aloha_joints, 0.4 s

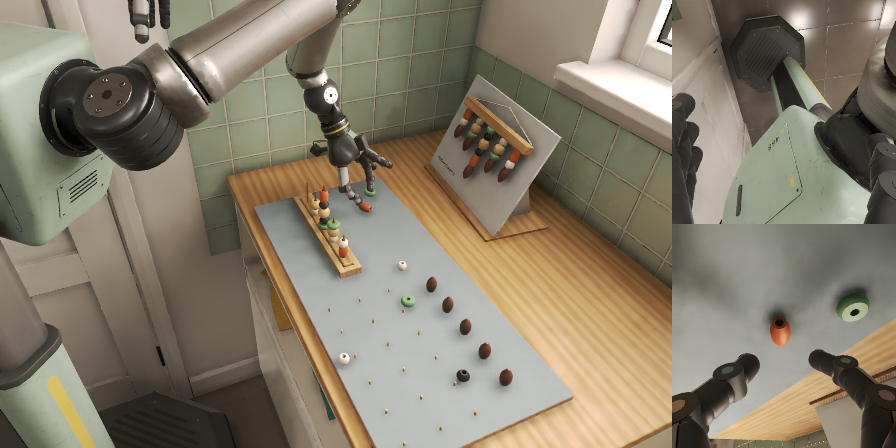R joints -59 146 26 103 -65 4 156, 501 -440 63, -4 -44 -90, 99 -16 3, 38, tips 0 -28 145, 23 102 129, 0 27 146, -23 101 131. L joints 162 -12 -95 82 -65 85 -127, 227 -168 481, -22 3 -98, -82 -55 17, 126, tips 0 76 145, 23 -74 147, 0 -74 147, -23 -74 147. Torso joints 754. Camera -411 -705 728, 73 27 -63, 35 -94 1
[2.826, -0.204, -1.655, 1.427, -1.141, 1.477, -2.211, 1.00, 0.000, 0.076, 0.145, 0.023, -0.074, 0.147, 0.000, -0.074, 0.147, -0.023, -0.074, 0.147, -1.031, 2.548, 0.455, 1.794, -1.135, 0.072, 2.729, 0.30, 0.000, -0.028, 0.145, 0.023, 0.102, 0.129, 0.000, 0.027, 0.146, -0.023, 0.101, 0.131, 0.754]

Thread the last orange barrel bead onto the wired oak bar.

[2.824, -0.205, -1.655, 1.426, -1.140, 1.476, -2.210, 1.00, 0.000, 0.076, 0.145, 0.023, -0.074, 0.147, 0.000, -0.074, 0.147, -0.023, -0.074, 0.147, -1.069, 2.531, 0.484, 1.778, -1.148, 0.046, 2.722, 0.30, 0.000, -0.029, 0.145, 0.023, 0.102, 0.129, 0.000, 0.027, 0.146, -0.023, 0.103, 0.129, 0.754]
